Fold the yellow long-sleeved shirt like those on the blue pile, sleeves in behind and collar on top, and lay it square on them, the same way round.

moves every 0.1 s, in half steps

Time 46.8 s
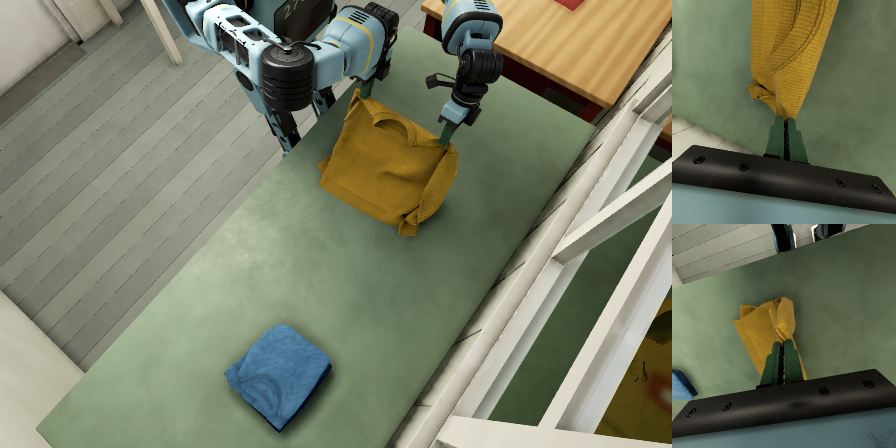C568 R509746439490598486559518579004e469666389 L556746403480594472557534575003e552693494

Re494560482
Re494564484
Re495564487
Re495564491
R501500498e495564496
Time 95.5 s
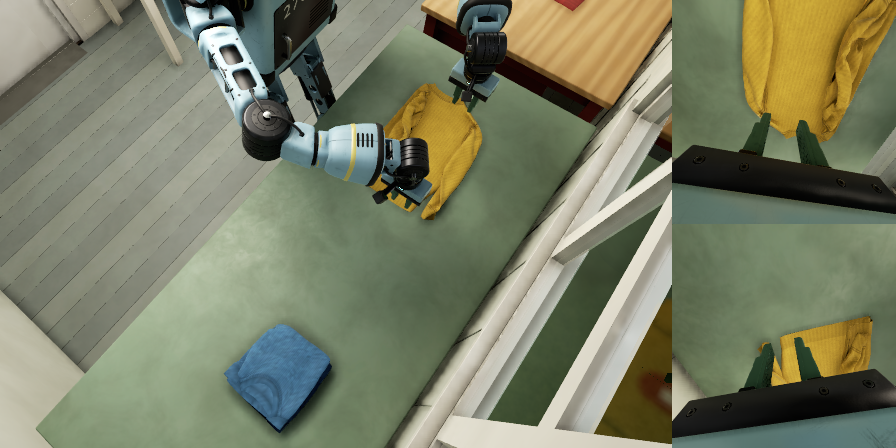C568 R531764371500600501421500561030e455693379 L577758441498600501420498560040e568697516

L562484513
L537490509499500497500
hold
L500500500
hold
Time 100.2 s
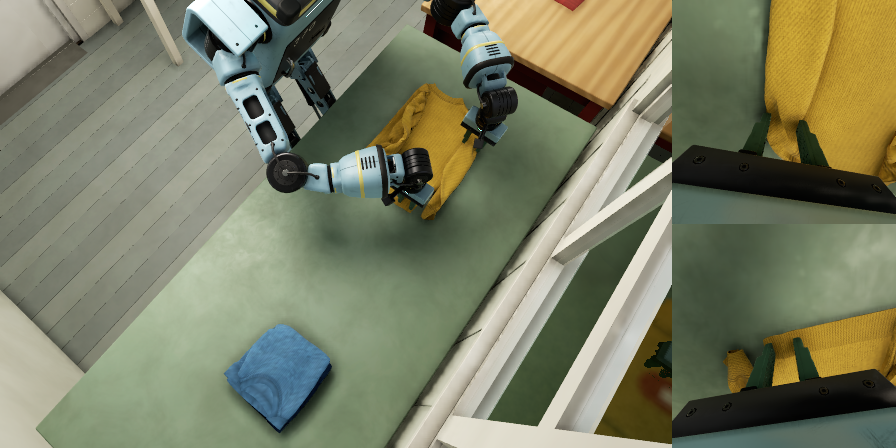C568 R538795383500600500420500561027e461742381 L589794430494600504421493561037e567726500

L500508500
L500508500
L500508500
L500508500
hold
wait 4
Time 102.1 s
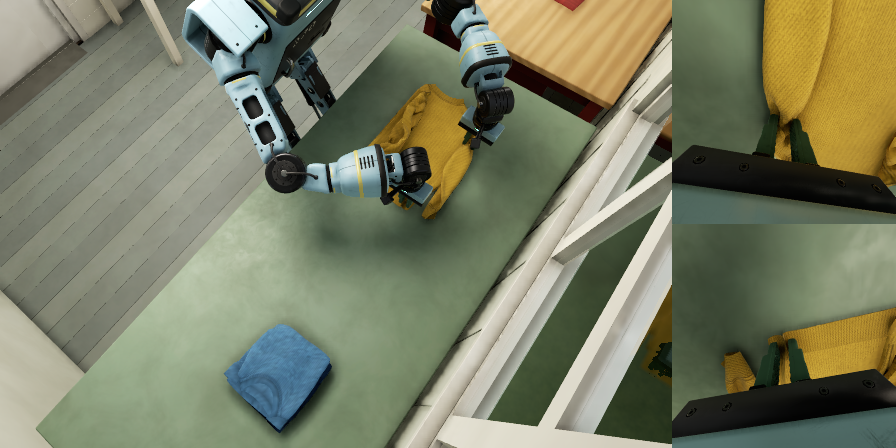C568 R538795384501600500420500560013e460742381 L587795431494600504421493561018e568727502

R497508503502500501497 L498508504500500500496
hold
R495508502499500502497 L498508504502498501496
L497508503
R497508503502500501497 L497508503500500500497
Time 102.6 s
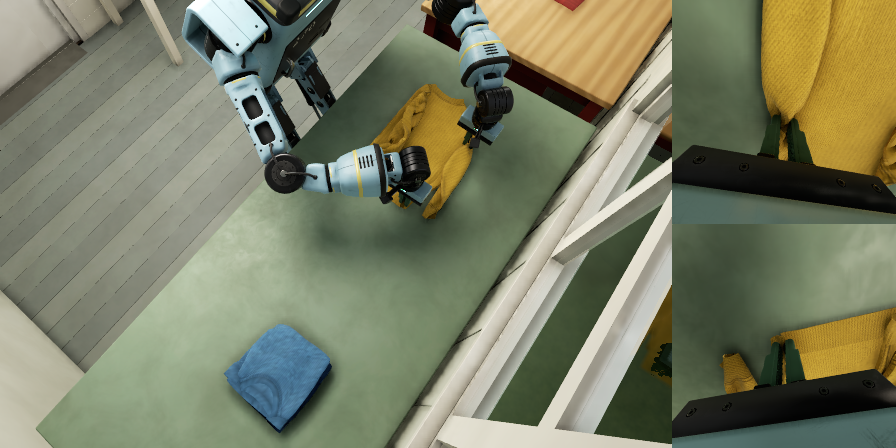C568 R537795384500600500420500561004e459742380 L587795432494600504421493560009e568727502

R497508503502500501500
R495508502 L498506504500500500497
L497506503
R495508502 L497508503
L497508503
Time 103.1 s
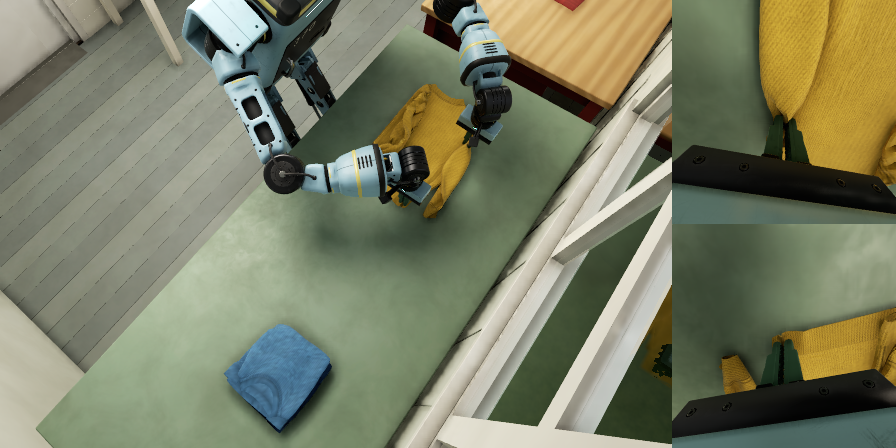C568 R537795385501600500420500561003e459742380 L586795432494600503421493561006e569727503

R495508502 L496506505
L498506504502500501490
L499508502
hold
R497510501
L499506502
R497508501
hold
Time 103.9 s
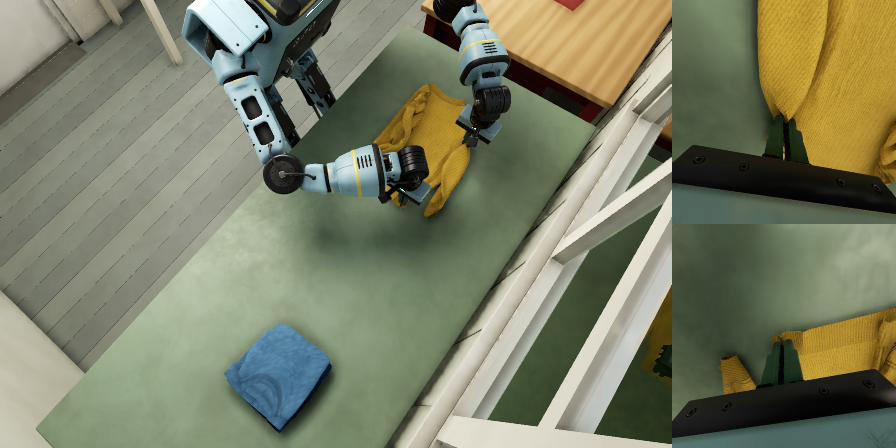C568 R536795385501600500420500561003e459742380 L586795432494600504421493561005e569727504

hold
R497504503498500499500 L499502502499500497500
R495500502497500497500 L498496504498500495500
R495494502495500496500 L498488506496500494500
R495490502494500493500 L496484505494500493500
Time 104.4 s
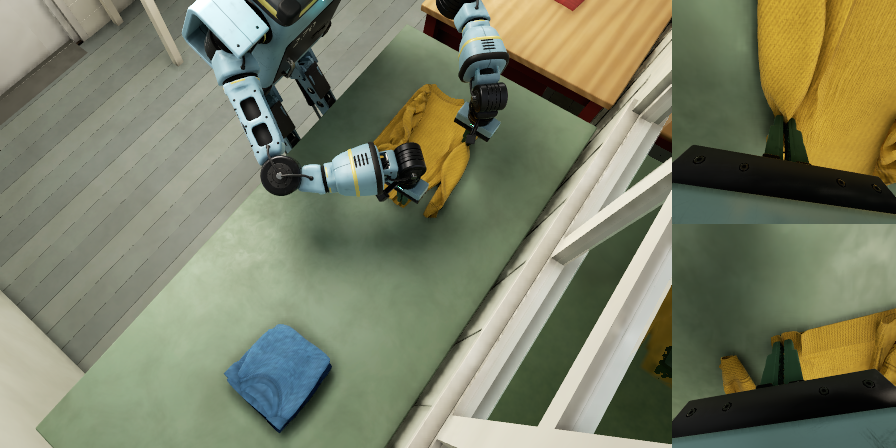C568 R536794385503600497420504560003e457743380 L585793433498600502421498561005e571727507

R496488505495500491500 L496482505493500491500
R494490504493500491500 L495480507492500488500
R495492502491500490500 L492480508492500488500
R494494504491500490500 L490482509492500488500
R494494504492500488500 L487482510490500487500
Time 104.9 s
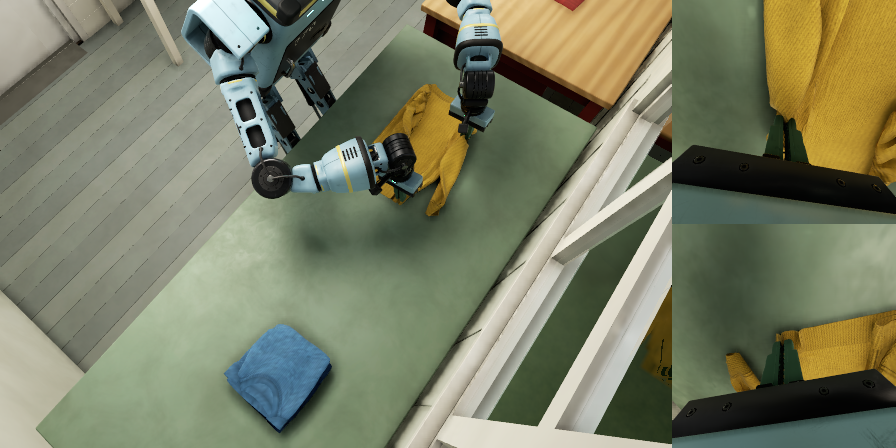C568 R534792386513599490421516560003e452743378 L583788435509599494421511560005e576725514

R494494504490500487500 L485480511488500486500
R494494504490500487500 L482480512488500486500
R493496506490500487500 L481482514488500486500
R494498504489500485500 L480488516489500485500
R494498504489500485500 L479492515489500485500
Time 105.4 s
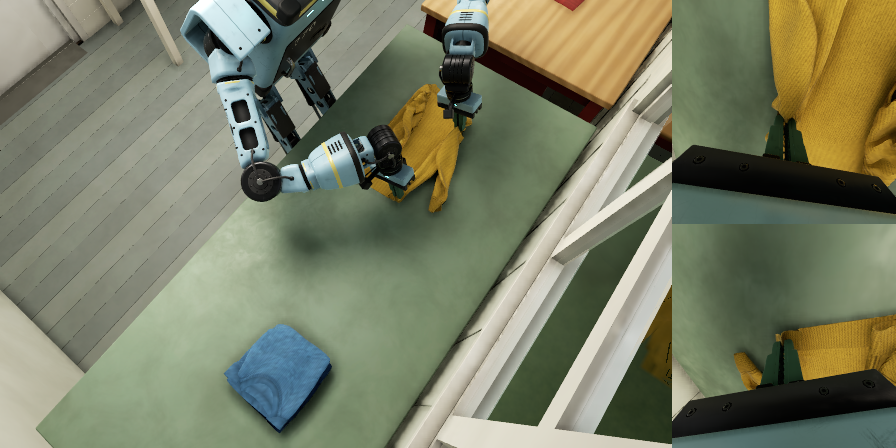C568 R533790387526594480425533557003e445744376 L578783439523596483424529558004e580723523

R493498506488500486500 L478494517487500484500
R493498506488500486500 L477498519487500484500
R493500506491500485500 L475502518489500485500
R491502505491500485500 L475504518489500485500
R492502503488500486500 L475506518489500485500
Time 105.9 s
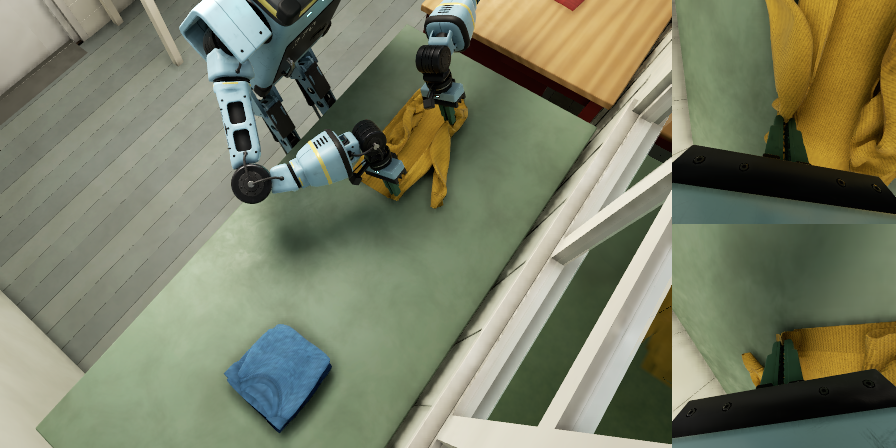C568 R531790389538588471430548553003e438746376 L571783444537588472430547554004e581725529

R494502504490500487500 L477508519488500486500
R496502505490500487500 L480508516488500486500
R496504505490500487500 L484508513491500485500
R497504503492500488500 L485512509492500488500
R497504503493500491500 L488516508491500490500
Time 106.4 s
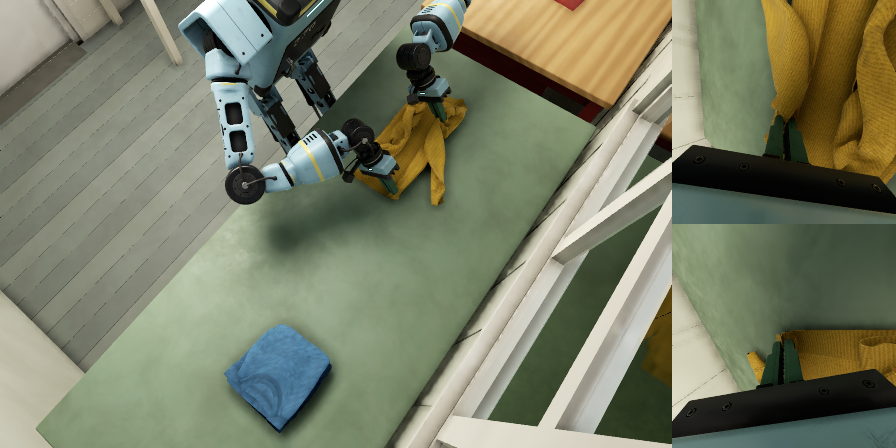C568 R529791390548580463437560548003e433748377 L567785447548580464436560549004e581730532

R497504503492500492500 L492516508493500491500
R497504501494500493500 L493518506493500491500
R497506501496500494500 L494514504494500493500
R498504499496500494500 L495512502496500494500
R500502500
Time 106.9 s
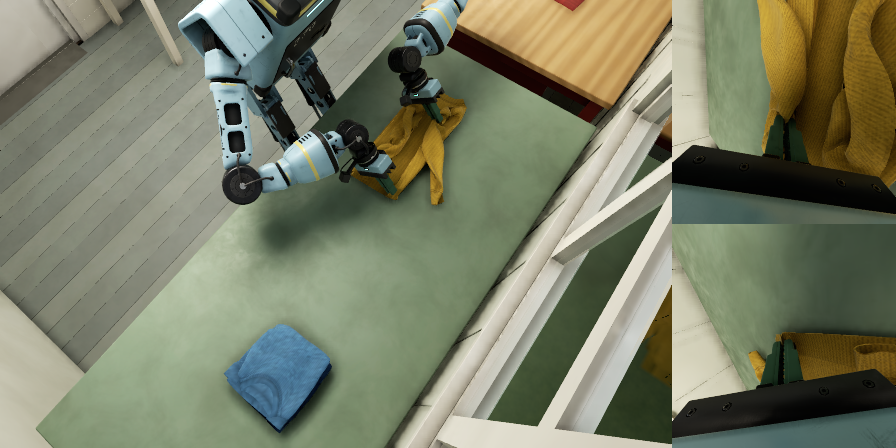C568 R529792390553575460440566545003e430750378 L565789449553575460441567545004e579734533

hold
L500500500
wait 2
R500500500503500503510 L500500500503500503510
R500498500506500507507 L500500500505500509508
R500498500507500509500 L500500500507500509500
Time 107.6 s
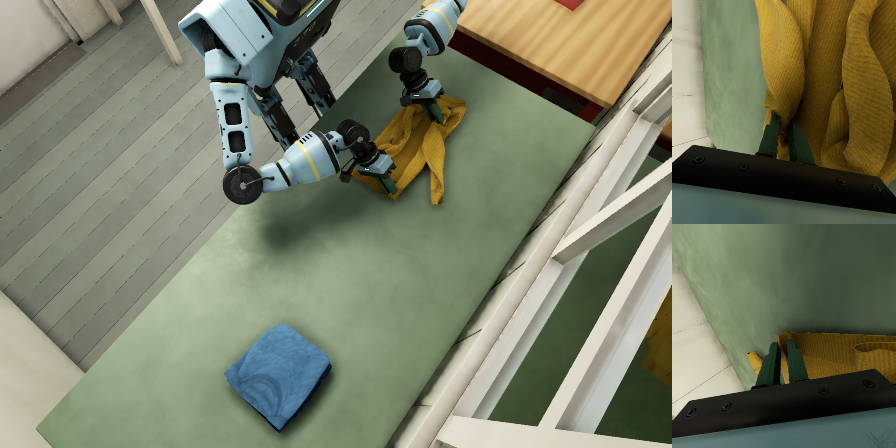C568 R529792390551577461439564546012e431750378 L565789449551577461439564546012e579733533

R500498500507500509504 L499500502507500509506
R500498500507500509500 L497500501507500509500
R499498502509500510503 L497500501509500510500
R495500502512500514500e516486494 L494502504512500514500
R491504505512500518500 L492502508512500518507e505484498
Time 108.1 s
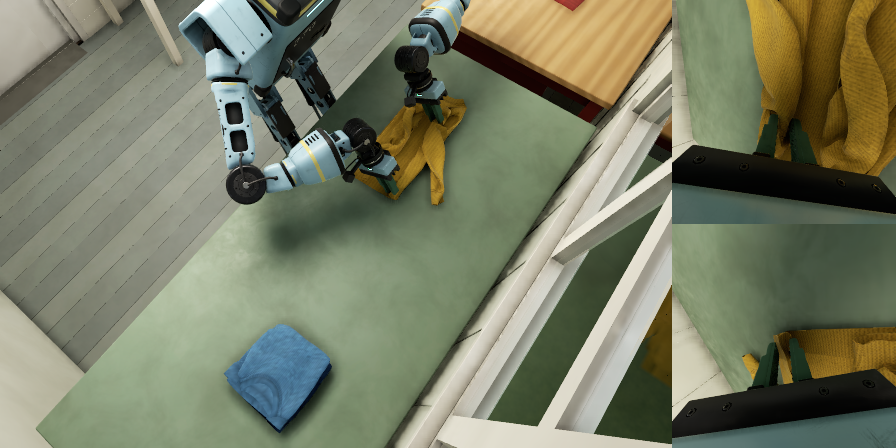C568 R528791391543585468433553551017e434747376 L564789449543585468433553551018e580732532

R491506507514500519500 L491502507514500519500
R490504509516500520500 L490504509516500520500
R490502509516500520500 L488504508516500520500
R490502509514500519500 L488502508514500519500
R488502508511500515500 L491500507511500515500
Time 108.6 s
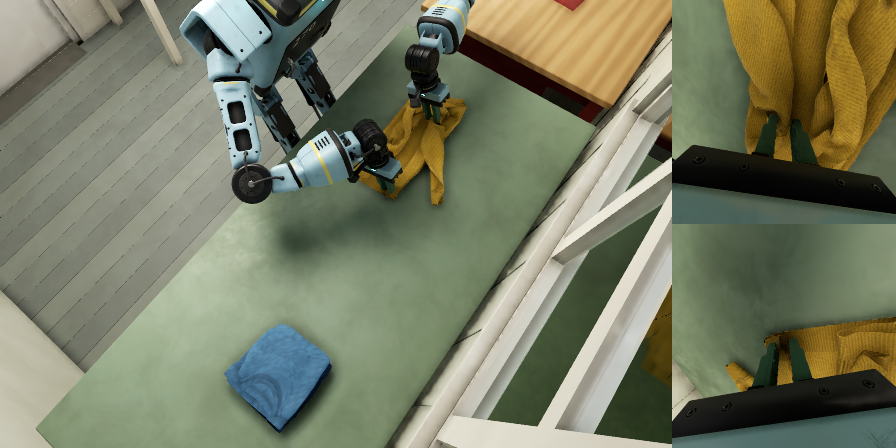C568 R526792393526595481425532557017e439746376 L561790451526595480425533557019e581729531

R488502508508500512503 L491500507508500512500
R488500508507500509500 L491500507507500509500
R487500510507500509500 L490500509507500509500
R487500510507500509500 L490500509507500509500
R487500510507500509500 L490500509508500508500
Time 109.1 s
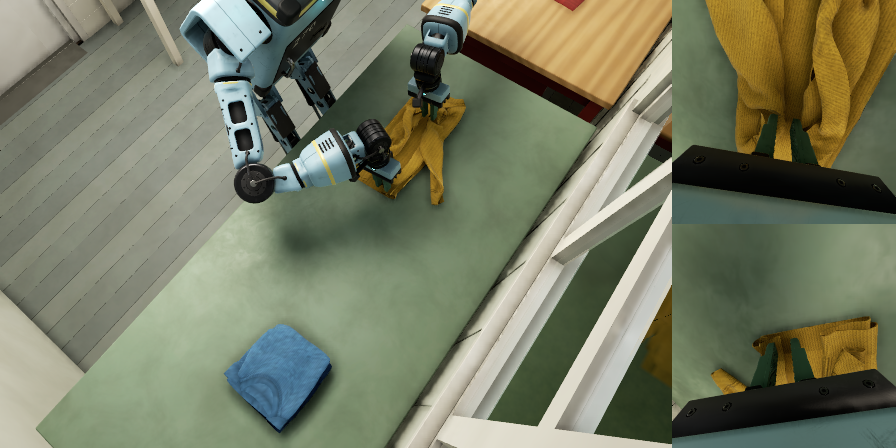C568 R522792396516598488422521559020e440745376 L558790454516598487422521559019e581729531

R487502510505500509500 L491500507508500508500
R490498509505500509505 L493496506507500509503
R494484504507498509500 L498482506505500509500
R501468498506496507507 L502468505506500507506
R504460495506496507500 L505462504506500507500
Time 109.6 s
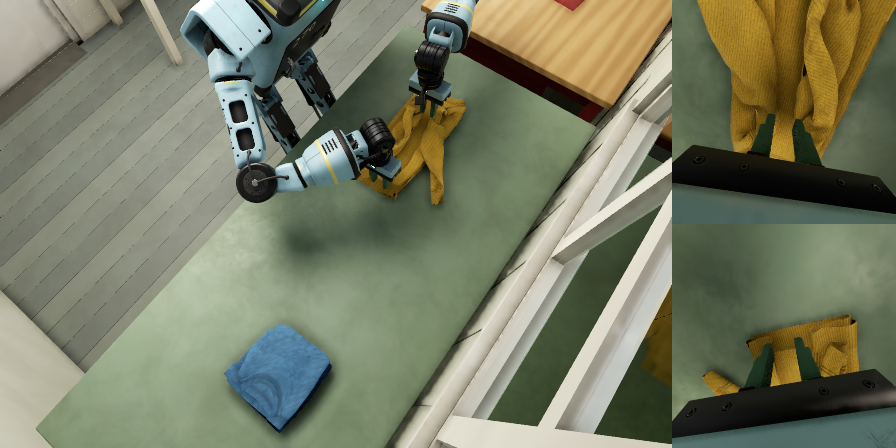C568 R520789397509599493420511559030e442744375 L557786455509599493421511560025e581727530

R509462495505494509504 L507462505506500507500
R524474488504488506500 L515468517504500506500
R542484483501484503504 L523474529
R550490479501482503500 L527476535501500503500
R550492478501480503504 L527478535503500503503
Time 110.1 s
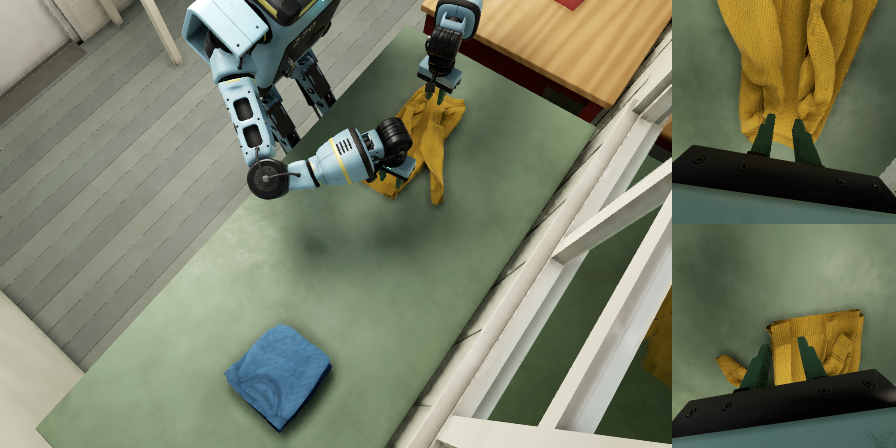C568 R528782393504600497413505549038e451739376 L562778461505600496421506561025e583722536

R550492478501480503500 L525480534
R549490477501480503505 L526478532502500501500
R549490477499480502500 L527478535503500503500
R550492478500480500504 L527478535
R550492478502482501500 L525478534501500503500
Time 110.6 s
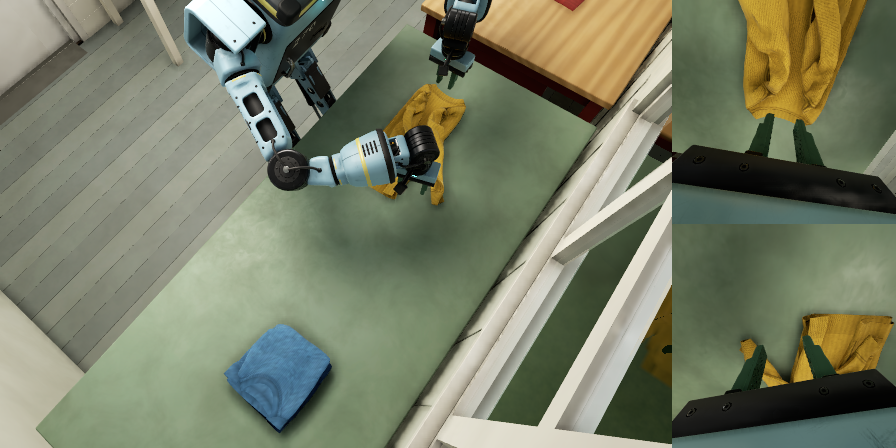C568 R540780388502600499406502533051e464735379 L568772469502600498421503561028e585718547

R549490477501482503504 L525476534501500503500
R549490477499480502500 L527478535503500503500
R548492479499482502500 L526480532
R530496486500488500500 L516486520502500501500
R508498497500496500500
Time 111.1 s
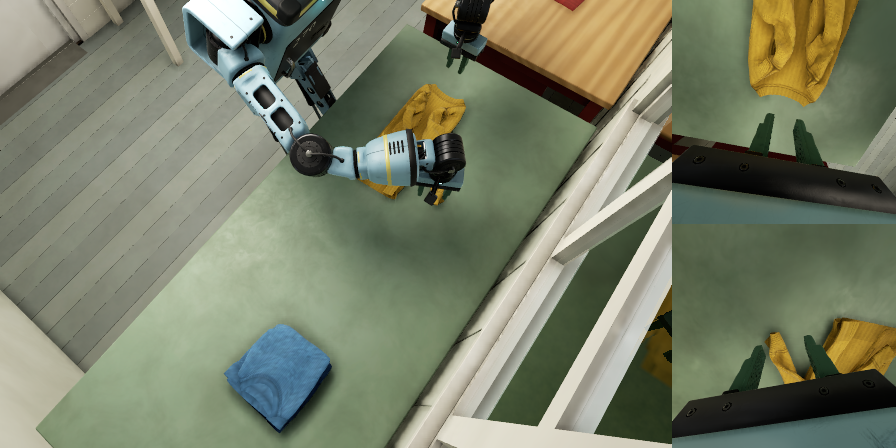C568 R553778382500600500401500517055e476729385 L575766478500600499421501561028e585715555

hold
hold
R505506504
R511514511500498500496
R511520515
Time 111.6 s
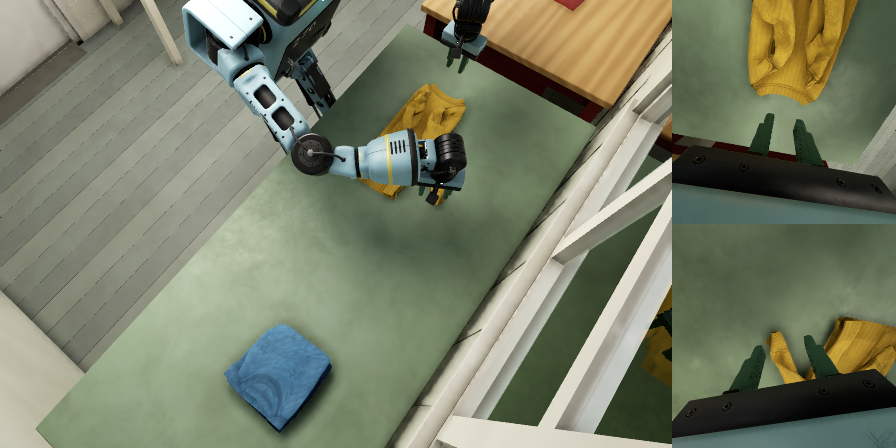C568 R555779383500600500401500515053e477729386 L575766478500600500421500561028e585715555

R512520518500498500495
R513524516499498497500
R512526514499498497497
R508528512500498500500
R507530509
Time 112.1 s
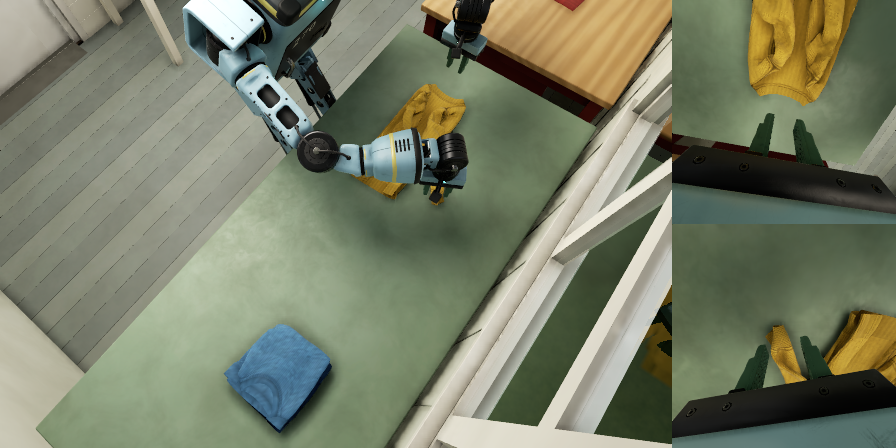C568 R558786387500600500401500513045e480732389 L575766478500600500421500561028e585715555

R506530507
R504526506
R502524505
R501522503
R502512501
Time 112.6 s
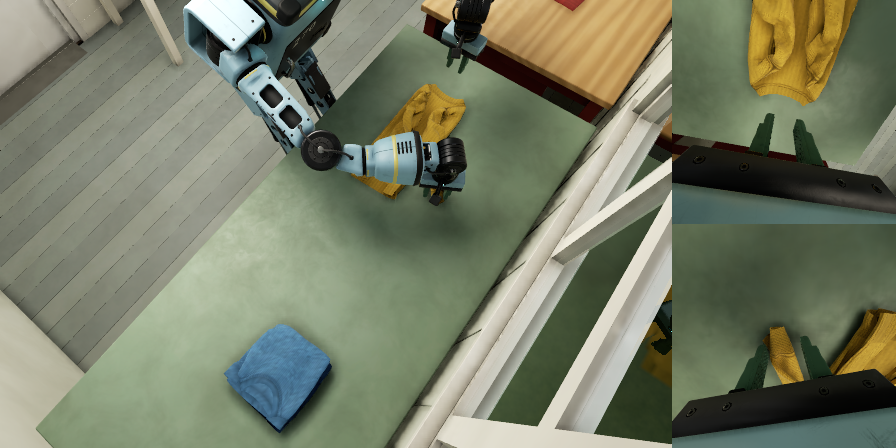C568 R558793388500600500401500513045e481735392 L575766478500600500421500561028e585715555

hold
hold
hold
R500502500
R500504500
R498506499
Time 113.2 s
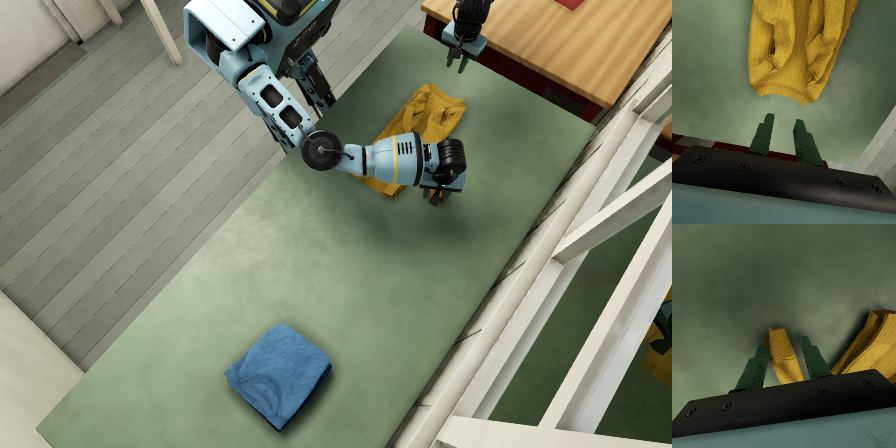C568 R559794388500600500401500513045e481736392 L575766478500600500421500561028e585715555

R500504500
R500504500
R500504500
R500506500
hold
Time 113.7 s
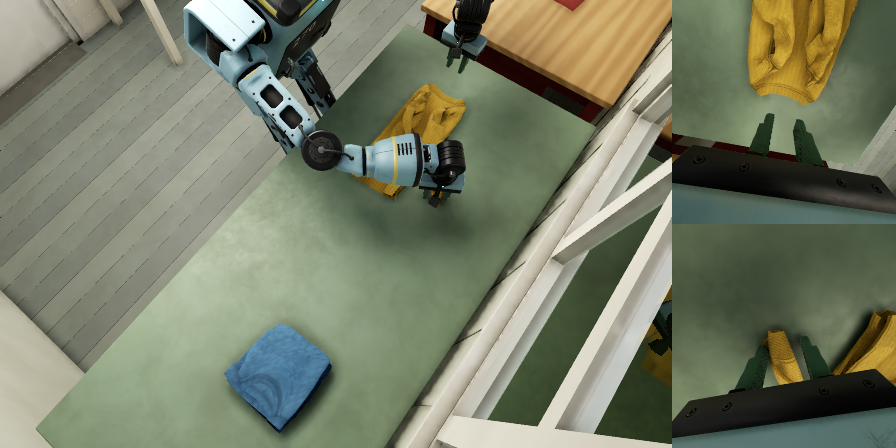C568 R559795388500600500401500513045e481736392 L575766478500600500421500561028e585715555

R500504500
R500506500
hold
R500504500500500500460
R500504500500500500460
R500504500502500501461
hold
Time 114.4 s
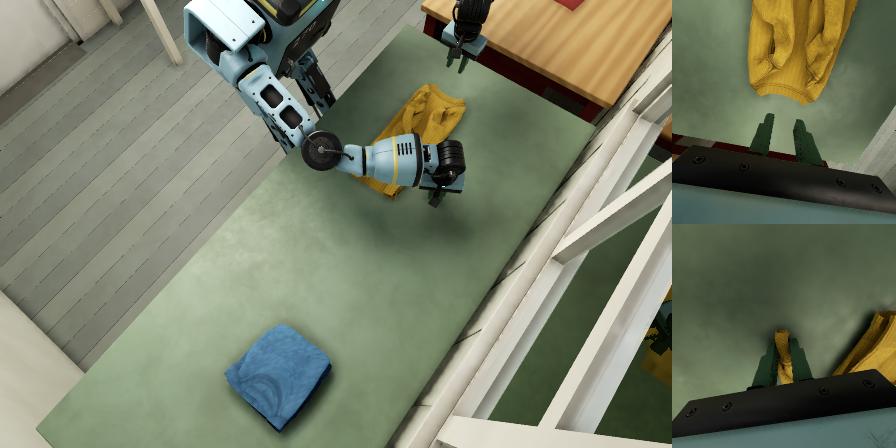C568 R559795388501600500401501513010e481736392 L575766479500600500421500561028e585715555

R497506501
hold
hold
R498504499
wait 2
R497494501
R497484503
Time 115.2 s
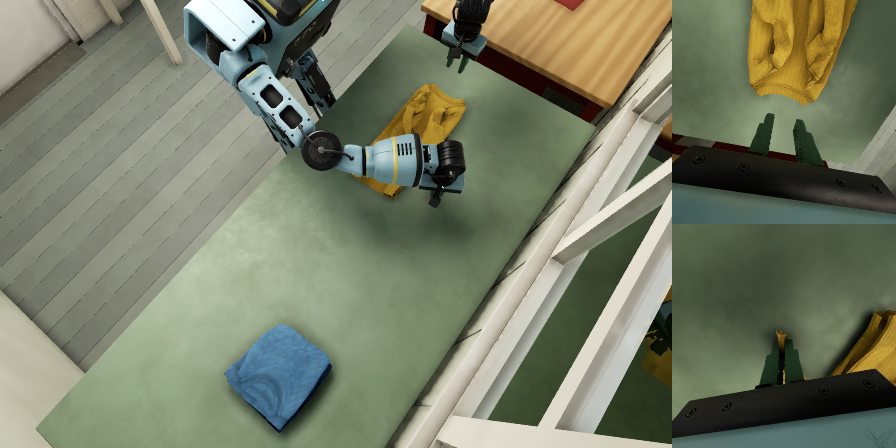C568 R559795388500600500401500513005e481736392 L575766478500600500421500561028e585715555

R496474505499502502500
R496470505
R493468506500502500500
R491468507500504500500
R485468509499508497500
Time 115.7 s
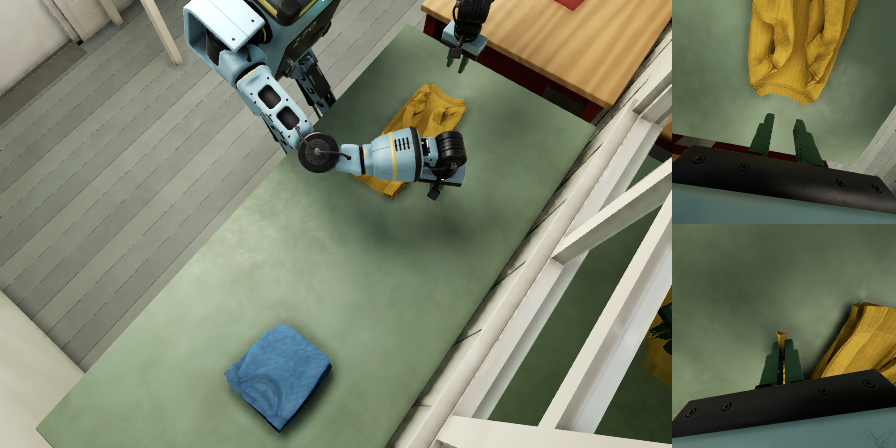C568 R557787390500600500401500516005e479734390 L575766478500600500421500561028e585715555

R483466510496512494500
R474466511494516493500
R467466512495518491500
R462470514495518491500
R459476515495520491500
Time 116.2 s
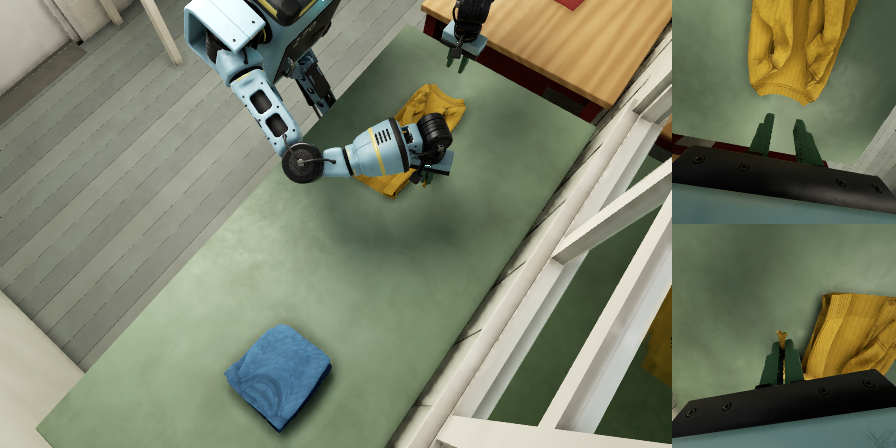C568 R549777393508600494405509530005e470735383 L575766478500600500421500561028e585715555

R458486517496520490500
R457496519496518490500
R457502521496518490500
R456504523496518488500
R456506523495516487500
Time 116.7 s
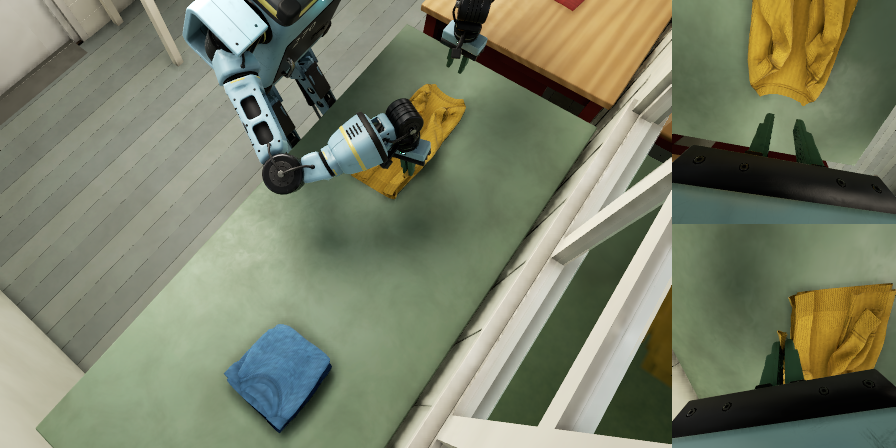C568 R537776399517598487414521546005e458740379 L575766478500600500421500561028e585715555

R457508521495516487500e457512489
R459510520496516488500
R463512517496514488500
R465520518496512490500
R469524517496510490500
